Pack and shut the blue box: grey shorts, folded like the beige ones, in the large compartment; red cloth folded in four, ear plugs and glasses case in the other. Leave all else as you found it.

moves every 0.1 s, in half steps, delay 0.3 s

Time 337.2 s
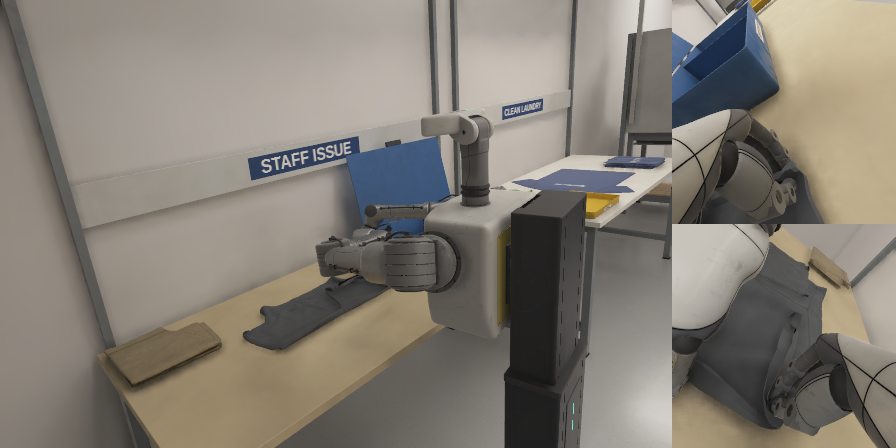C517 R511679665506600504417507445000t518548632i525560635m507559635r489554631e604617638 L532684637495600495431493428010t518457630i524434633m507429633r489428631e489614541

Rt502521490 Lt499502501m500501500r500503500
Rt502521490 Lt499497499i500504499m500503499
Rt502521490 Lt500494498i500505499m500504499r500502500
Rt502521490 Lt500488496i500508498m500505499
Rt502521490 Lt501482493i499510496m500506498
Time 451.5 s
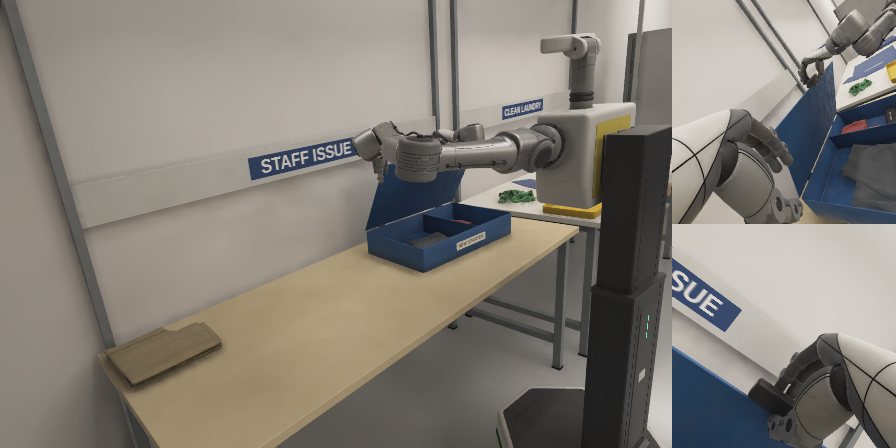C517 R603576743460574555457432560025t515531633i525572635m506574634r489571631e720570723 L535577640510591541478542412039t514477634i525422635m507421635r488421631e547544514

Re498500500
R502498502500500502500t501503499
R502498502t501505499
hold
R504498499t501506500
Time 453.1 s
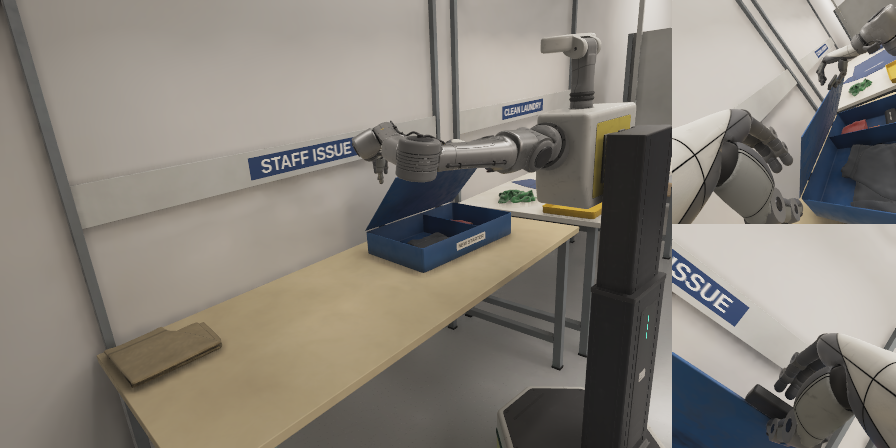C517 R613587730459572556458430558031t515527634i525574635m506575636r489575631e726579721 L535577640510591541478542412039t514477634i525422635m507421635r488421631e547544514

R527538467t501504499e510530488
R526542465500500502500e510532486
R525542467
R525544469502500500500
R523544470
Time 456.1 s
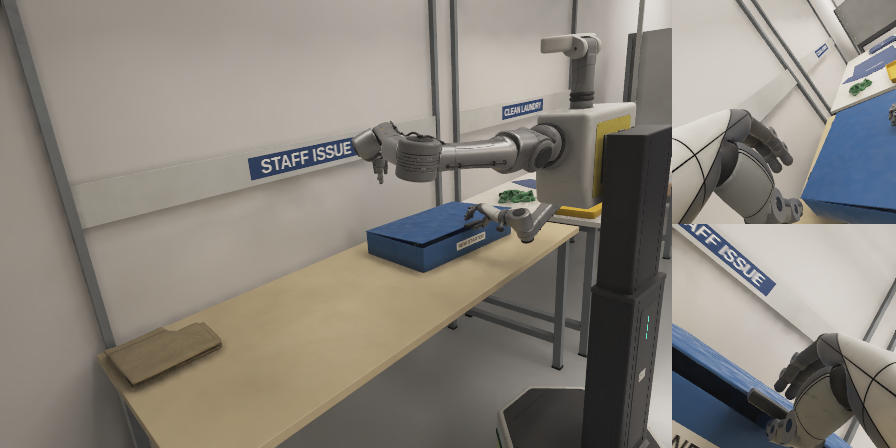C517 R633651702455564562462424552032t515527635i525574635m506575636r489575631e739616700 L535577640510591541478542412039t514477634i525422635m507421635r488421631e547544514

R504510497
R504512497
R504512497
R504512497t501505499
R504510499
R504510499t501504499i500501500m500501500r500501500
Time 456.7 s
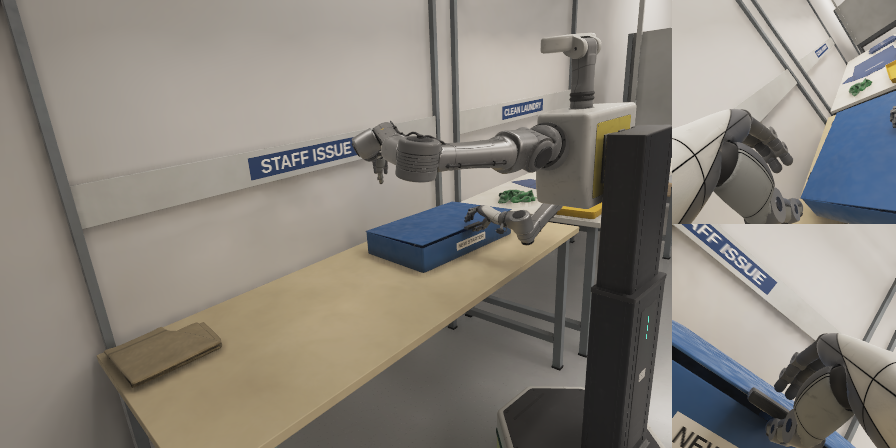C517 R634654702455565562463424553032t515527634i525574635m506575636r489575631e739617699 L535577640510591541478542412039t514477634i525422635m507421635r488421631e547544514

R504510497t501503499
R502510498
R502510500t500500499i500501500m500501500r500501500
R502510502t499496501e494498503
R502508502t499495501i500501500r500501500
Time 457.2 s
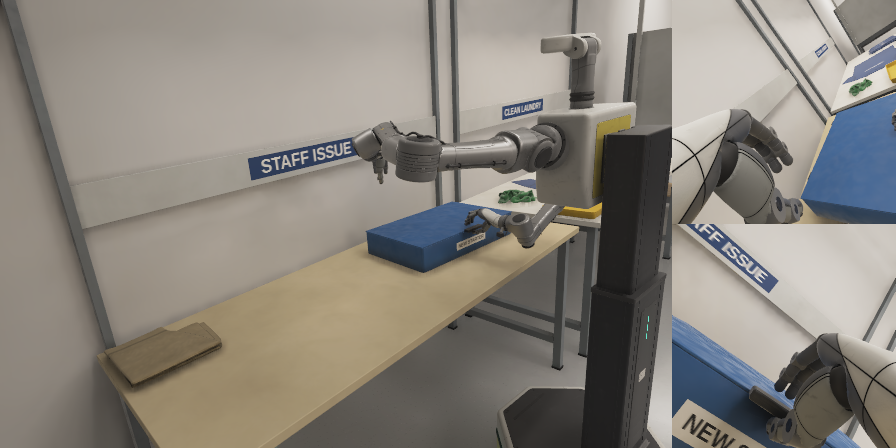C517 R634657702455564562463423552030t515529634i525575635m506575636r489576631e739619697 L535577640510591541478542412039t514477634i525422635m507421635r488421631e547544514

R502504500
hold
hold
hold
hold
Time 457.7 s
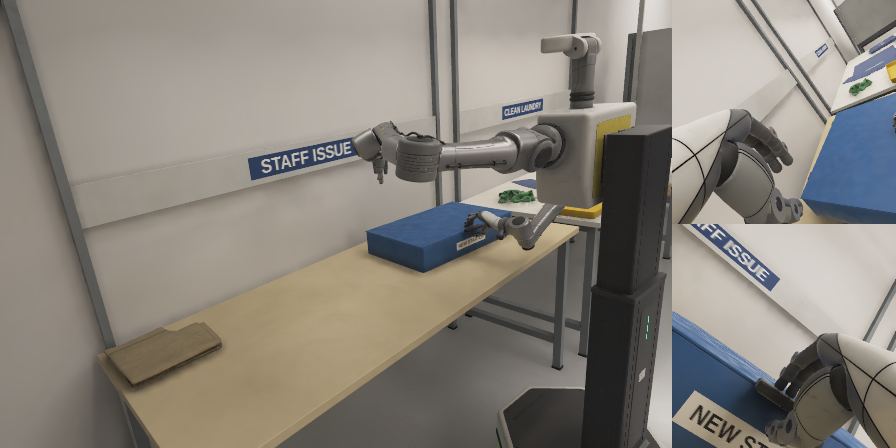C517 R633660702455565562462424553034t515526634i525576635m506576636r489577631e738619697 L535577640510591541478542412039t514477634i525422635m507421635r488421631e547544514

hold
R500500502
hold
R502498500
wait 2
Rt500499500i500501500m500501500r500501500
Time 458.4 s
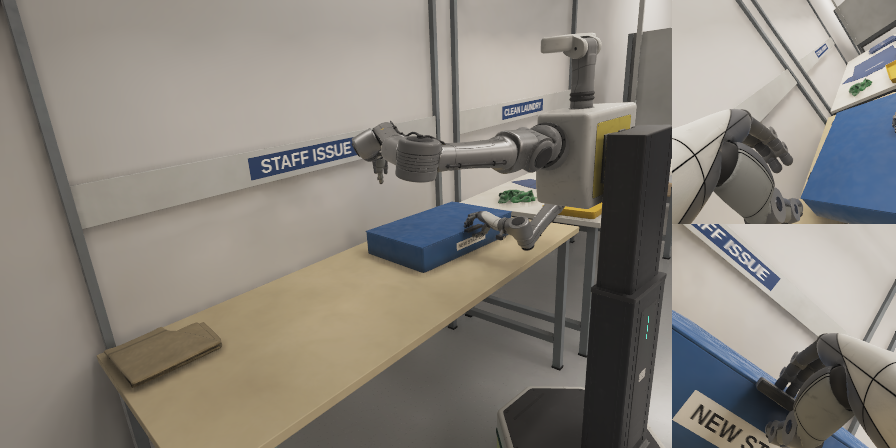C517 R633660702455565562462424553035t514525634i525576635m506576636r489577631e738619697 L535577640510591541478542412039t514477634i525422635m507421635r488421631e547544514

Rt500498500i500502500m500502500
Rr500501500
hold
Rt500499500i500501500m500501500r500501500
R504496497t500497500i500502500m500503500r500503500
R505496495t500499500i500501500m500501500r500502500
R507496493t499496500i500504500m500504500r500504500
R509496492t500499500i500501500m500501500r500501500
R510496490t499496500i500504500m500504500r500504500
R513496483498500500500t500499500i500501500m500501500r500501500
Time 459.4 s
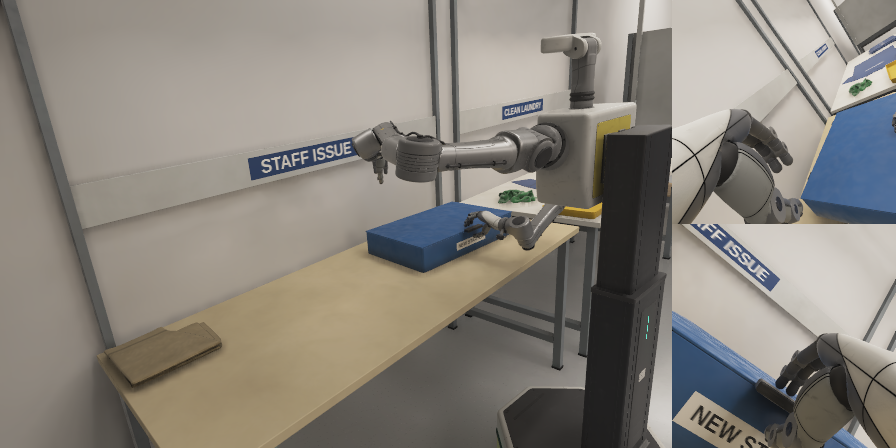C517 R634660701455565562462424553042t514522634i525580636m507580636r489581632e738619697 L535577640510591541478542412039t514477634i525422635m507421635r488421631e547544514

R520494474498500498500t499496500i500504500m500504500r500504500
R526494465497500496500t500499500i500501500m500500499r500501500e511504494
R532494460495500497500t499496500i500504500m500503500r500504500e513504492
R532494460495500497500t500499500i500501500m500501500r500501500e515506491
R525490469491498493500t499496500i500504500m500504500r500504500
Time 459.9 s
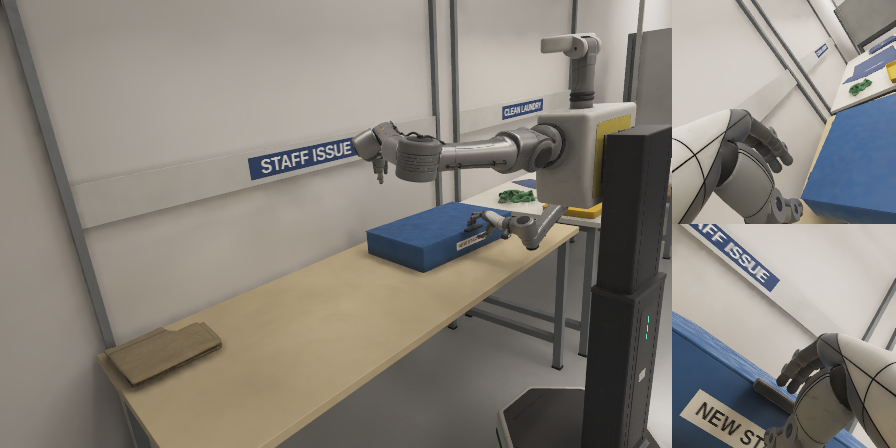C517 R637659697456566561462425554050t513518634i525584636m507585636r489585632e740620696 L535577640510591541478542412039t514477634i525422635m507421635r488421631e547544514

R521482478486496490500t500499500i500501500m500501500r500501500
R518468485482494487500t499496500i500504500m500504500r500504500
R518456489479494483500t500499500i500501500m500501500r500501500
R517442493479492483500t499496500i500504500m500504500r500504500e514460532
R515436495479492483500t500498500i500501500m500501500r500501500e508456535
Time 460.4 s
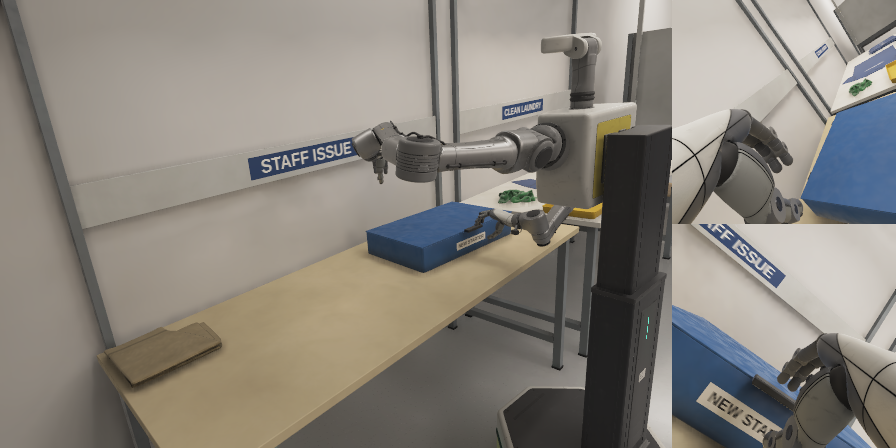C517 R644656688459574554456433559057t513515634i525588636m507587635r489588632e745620695 L535577640510591541478542412039t514477634i525422635m507421635r488421631e547544514

R514444500483494487500t499495500i500504500m500504500r500504500e505462530
R510456500488496490500t499493500i500506500m500507500r500506500e502472522
R506476499t499493500i500507500m500508500r500508500e498484513
Ri500505500e497494505
R502498500500500500500
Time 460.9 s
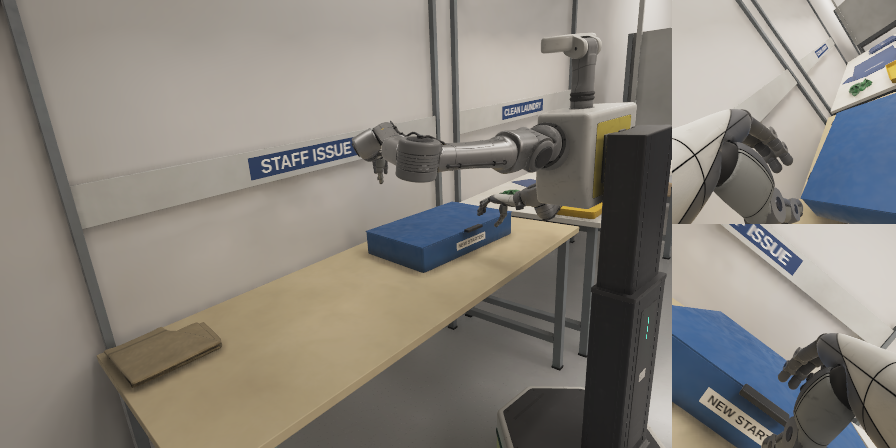C517 R647643686468587537443451566066t512510634i525592636m507592635r489593632e749611702 L535577640510591541478542412039t514477634i525422635m507421635r488421631e547544514

hold
hold
hold
hold
hold
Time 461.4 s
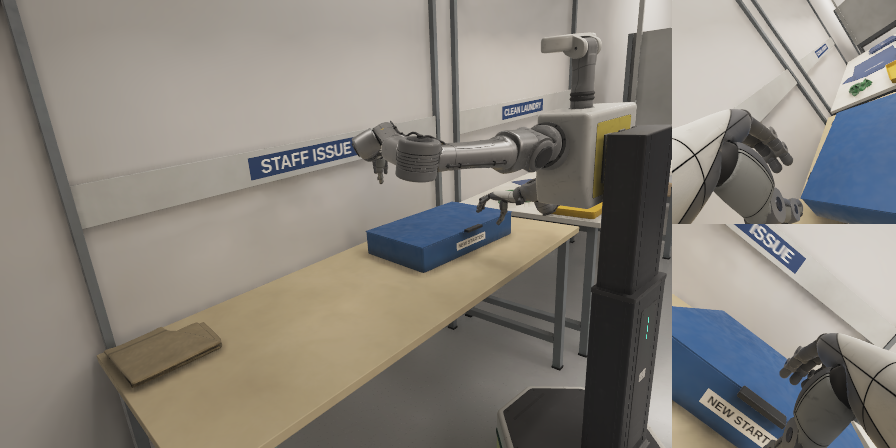C517 R648641686469588535442453567078t511504634i525598636m507599635r489599632e749609704 L535577640510591541478542412039t514477634i525422635m507421635r488421631e547544514

hold
hold
hold
hold
hold
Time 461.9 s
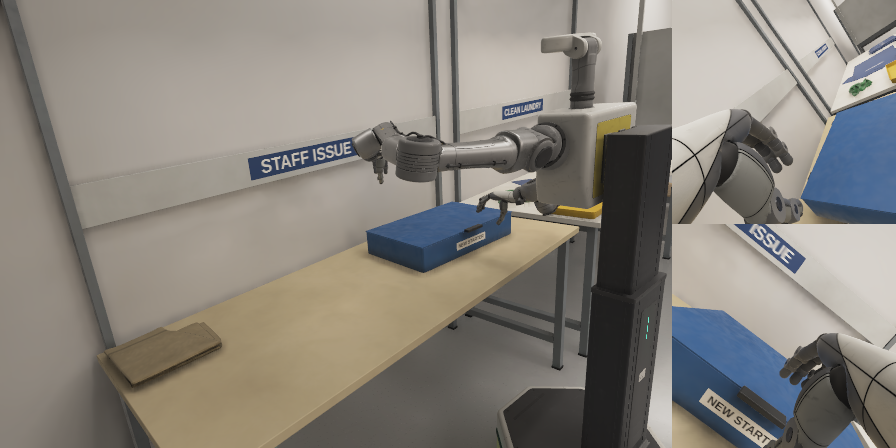C517 R648641686469588535442453567079t511504634i525598636m507599635r489599632e749609704 L535577640510591541478542412039t514477634i525422635m507421635r488421631e547544514

hold
hold
hold
hold
hold
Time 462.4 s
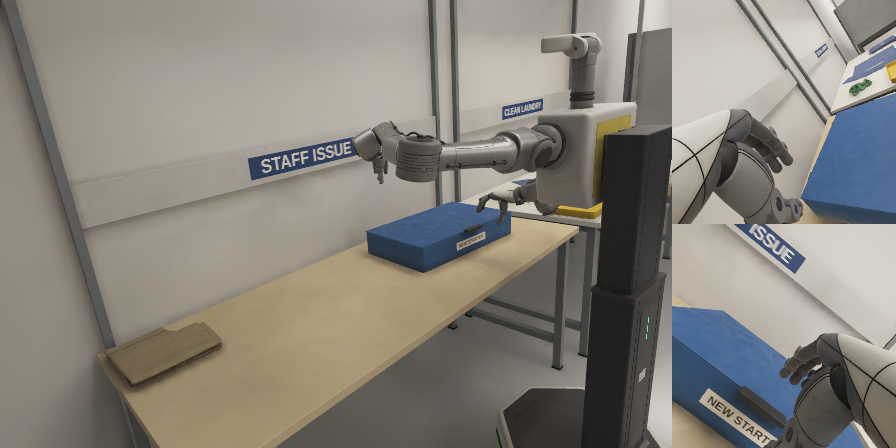C517 R648641686469588535442453567079t511504634i525598636m507599635r489599632e749609704 L535577640510591541478542412039t514477634i525422635m507421635r488421631e547544514

done
